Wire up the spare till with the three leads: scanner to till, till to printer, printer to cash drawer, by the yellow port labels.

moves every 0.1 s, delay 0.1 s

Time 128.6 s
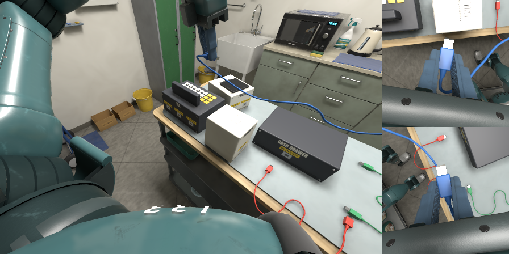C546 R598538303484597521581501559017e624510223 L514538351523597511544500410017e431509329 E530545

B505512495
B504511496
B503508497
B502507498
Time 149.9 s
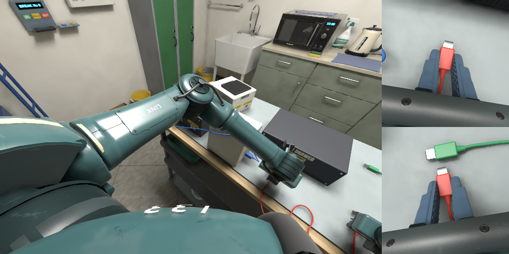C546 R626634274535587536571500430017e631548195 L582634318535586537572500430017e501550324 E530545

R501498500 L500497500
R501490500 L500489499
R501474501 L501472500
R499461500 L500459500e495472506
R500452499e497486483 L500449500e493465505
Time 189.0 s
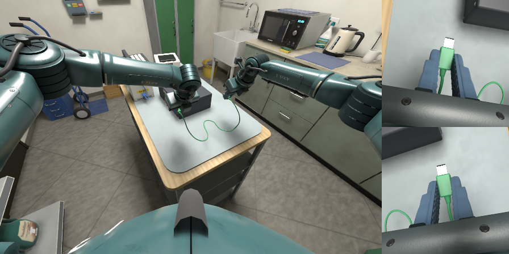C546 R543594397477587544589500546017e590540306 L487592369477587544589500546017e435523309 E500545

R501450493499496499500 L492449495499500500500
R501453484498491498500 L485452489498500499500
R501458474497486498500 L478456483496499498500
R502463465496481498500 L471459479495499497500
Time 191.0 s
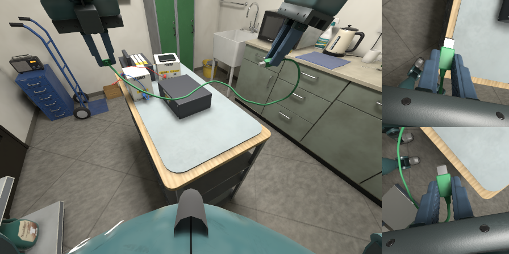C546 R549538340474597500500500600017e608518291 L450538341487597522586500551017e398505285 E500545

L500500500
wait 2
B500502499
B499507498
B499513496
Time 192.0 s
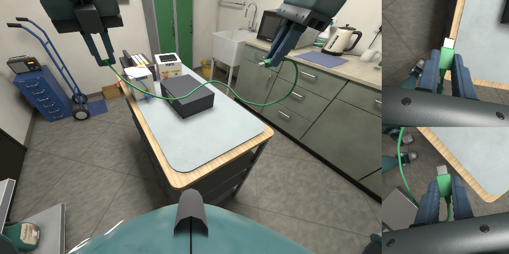C546 R549538340474597500500500600017e610518291 L450538341487597522586500551017e399505285 E500545

B496534488
B496536488
B496537488
R500500500500499500500 B497538487
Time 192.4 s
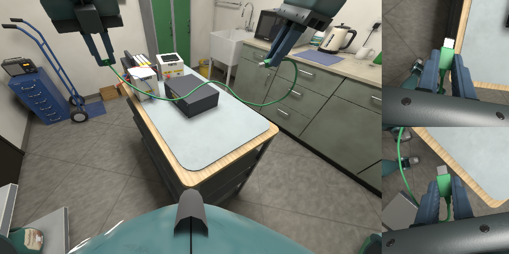C546 R549538340474597500500500600017e608518291 L450538341487597522586500551017e398505285 E500545

B497537487
B497535488
B496533489
R501500499 B497531489
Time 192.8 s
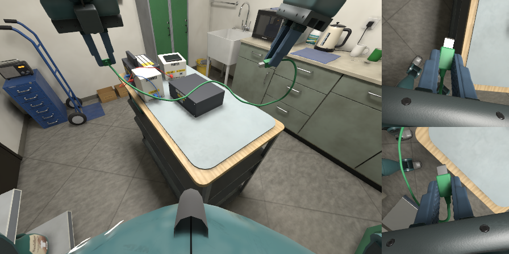C546 R549538340474597500499500600017e608518291 L450538341487597522586500551017e398504285 E500545

B497527490
B498523492
B498518494
B499513495
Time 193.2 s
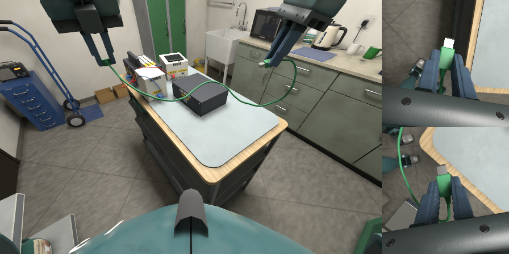C546 R549538340474597500499500600017e609518291 L450538341487597522586500551017e399505285 E500545

B499508497
hold
hold
hold
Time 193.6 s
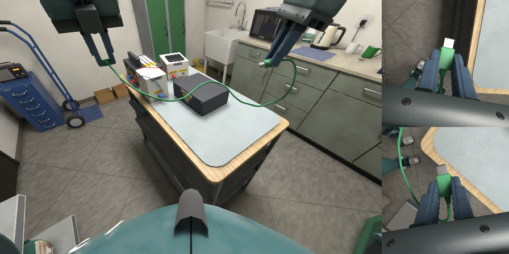C546 R549538340474597500499500600017e608518291 L450538341487597522586500551017e398505285 E500545

hold
hold
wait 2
B501502498
B503505497
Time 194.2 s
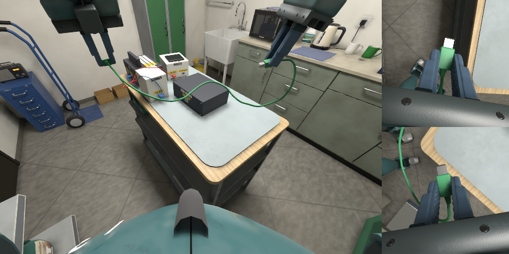C546 R549538340474597500499500600017e608518291 L450538341487597522586500551017e398505285 E500545

B505508495
B506510494
B507512493
B508514492
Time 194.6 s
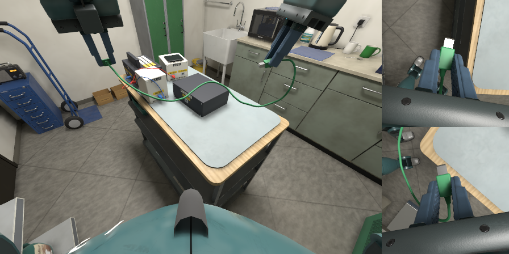C546 R549538340474597500499500600017e608518291 L450538341487597522586500551017e398504286 E500545

B510517490
B511519488
B513521487
B514522486
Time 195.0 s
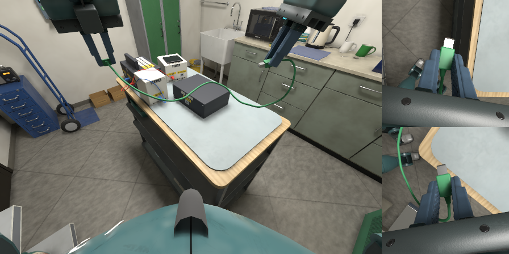C546 R549538340474597500499500600017e608518291 L450538341487597522586500551017e397504286 E500545

B515525484
B516527483
B517529482
B518530482
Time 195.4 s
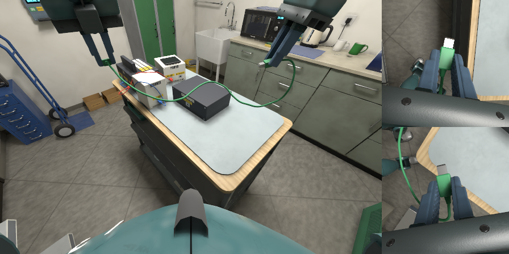C546 R549538340474597500499500600017e608518291 L450538341487597522586500551017e398504285 E500545

B519531481
B520532480
B521534479
B522536477
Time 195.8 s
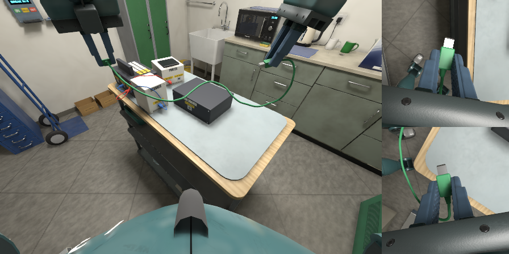C546 R549538340474597500499500600017e607518291 L450538341487597522586500551017e396505287 E500545

B522537477
B523538476
B523538476
B524539476
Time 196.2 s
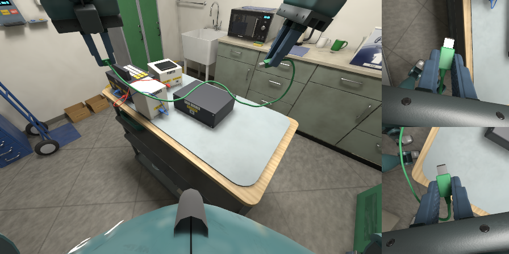C546 R549538340474597500499500600017e607518291 L450538341487597522586500551017e397505287 E500545

B524540476
B525541475
B525540474
B525540474
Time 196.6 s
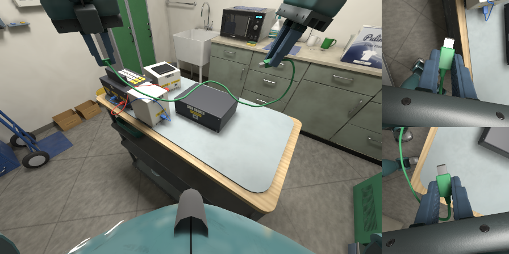C546 R549538340474597500499500600017e609518291 L450538341487597522586500551017e398505285 E500545

B525541475
B525541475
B525541475
B525541474
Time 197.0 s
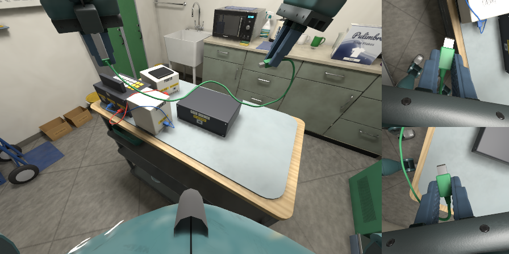C546 R549538340474597500499500600017e609518291 L450538341487597522586500551017e398505285 E500545

B525540475
B524539475
B523538476
B523537477
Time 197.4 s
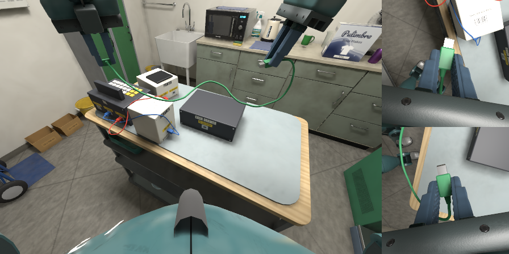C546 R549538340474597500499500600017e607518291 L450538341487597522586500551017e397504287 E500545

B522536478
B522536478
B521535478
B520533479
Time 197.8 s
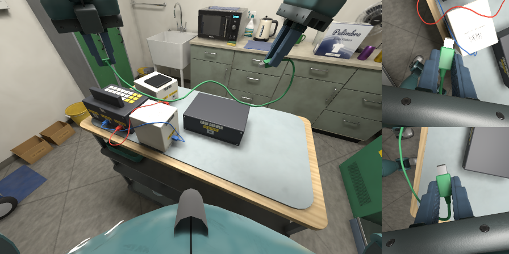C546 R549538340474597500499500600017e608518291 L450538341487597522586500551017e398505285 E500545

B519531481
B518530481
B517529482
B516527484
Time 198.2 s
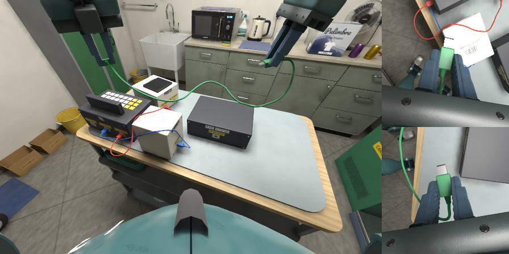C546 R549538340474597500499500600017e608518291 L450538341487597522586500551017e398504285 E500545

B515525485
B513522486
B512520487
B511518489
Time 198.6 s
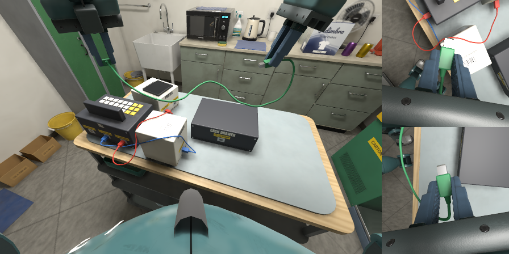C546 R549538340474597500499500600017e608518291 L450538341487597522586500551017e398504285 E500545

B510517490
B509515491
B507512492
B506510494
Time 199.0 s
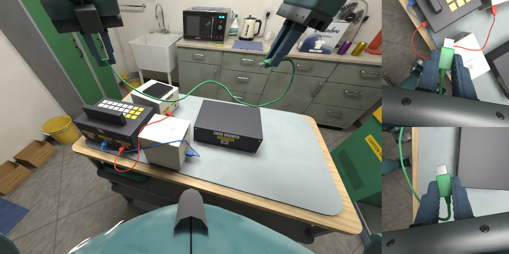C546 R549538340474597500499500600017e609518291 L450538341487597522586500551017e398504285 E500545

B504507496
B503505497
hold
hold
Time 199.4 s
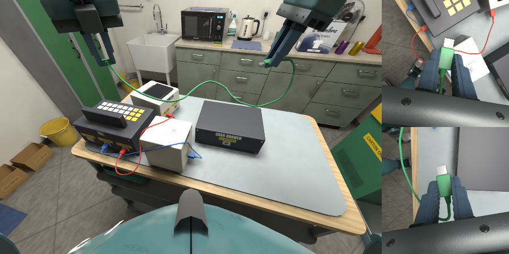C546 R549538340474597500499500600017e609518291 L450538341487597522586500551017e398504285 E500545

hold
R500495500 L501495500
R500491502500501500500 L502491500
R502492508500505501500 L508491499501502500500
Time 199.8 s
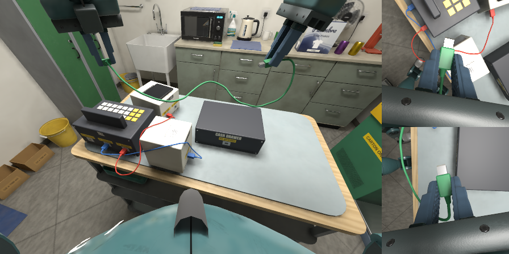C546 R549536340474597500499500600017e608517291 L450536341487597522586500551017e399504285 E500545

R505499516500509501500 L515497498501504501500
R508513526501513502500 L526510498502507501500
R510526533501517503500 L534523498503509501500
R512535537501520504500 L538531497503510501500
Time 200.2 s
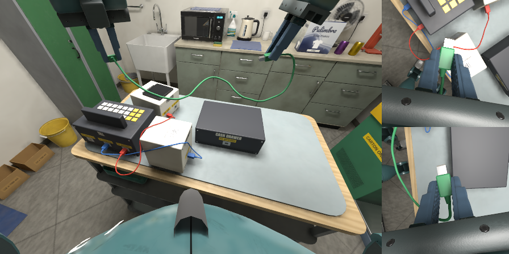C546 R552540350472596505518500598017e607519292 L460539340488596526590500543017e403503288 E500545

R513537539501521504500 L540533497503510501500
R513538540502522503500 L540535497503510501500
R512538539502522503500 L540535496503510501500
R511538538502520503500 L539535496503511501500
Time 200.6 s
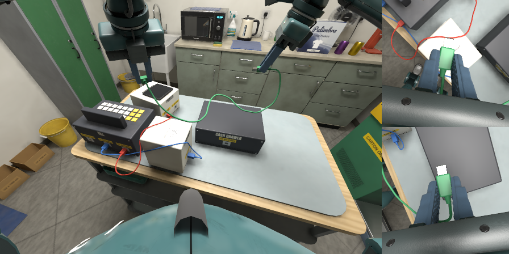C546 R556555364470594514544500590017e607526295 L475552339490594532595500530017e411507296 E500545

R511538536502519502500 L539534497504511500500e525506515
R510538530502516502500 L541535497504510500500
R507536522502512501500 L541534496503510500500
R504528512502506501500 L540534496503510500500
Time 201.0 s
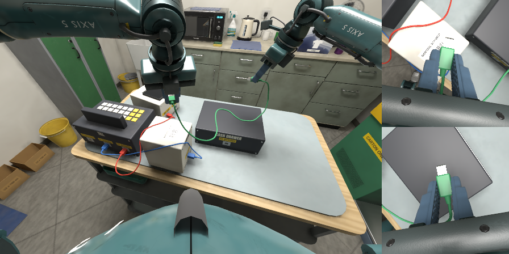C546 R561571378472593523565501576017e605533297 L492567337494592538599500516017e423510302 E500545

R501517504501502500500 L539534497504510500500
R500508500 L540535497504511500500
R500502500500500500500 L540534496504511500500
R500500500 L540534496504510499500
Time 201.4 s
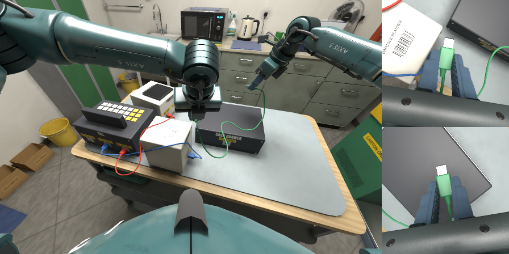C546 R561578380473593525568500573017e605535298 L511584336500590544600500498017e437517308 E500545

L540534496503510499500
L541535497503510499500e536519504
L539534497504510499500
L533534498503509499500
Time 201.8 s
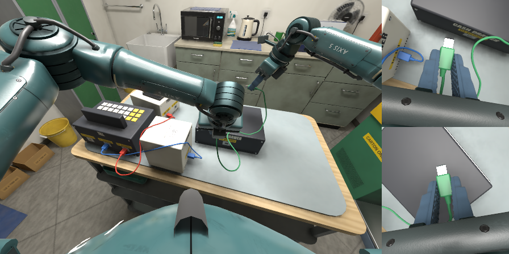C546 R561577380473593525568500573017e605535297 L528598334508588548599500484017e452525310 E500545

L525533499502507500500
L515531503
L508526506501501500500
L504521508
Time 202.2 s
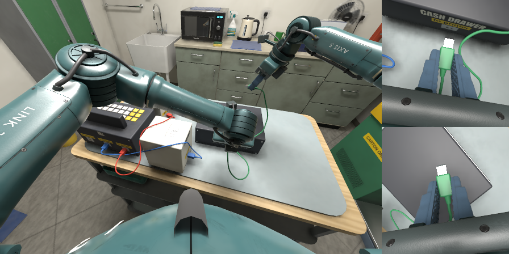C546 R561577380473593525568500573017e605535297 L536610335511587549597501477017e460534310 E500545

L502516508
L501511506
L501507504
hold
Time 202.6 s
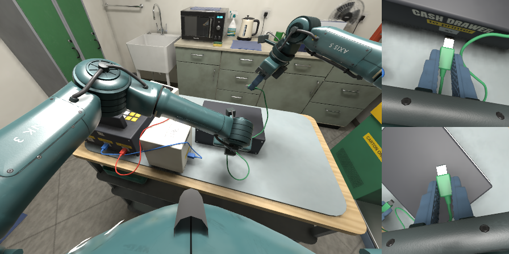C546 R561577380473593525568500573017e605535297 L537616337511587549597500477017e461538310 E500545

hold
hold
hold
L500506502
L500512504500501500500
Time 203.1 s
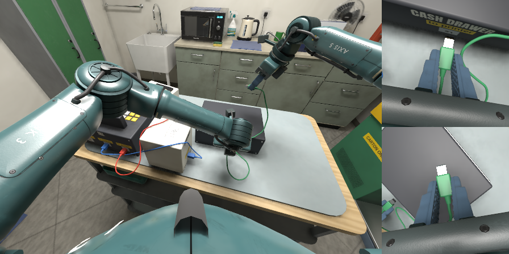C546 R561577380473593525568500573017e605535298 L537618338511586549597501477017e461539310 E500545

L501519506
L502522507501501500500
L502517506
L502508505
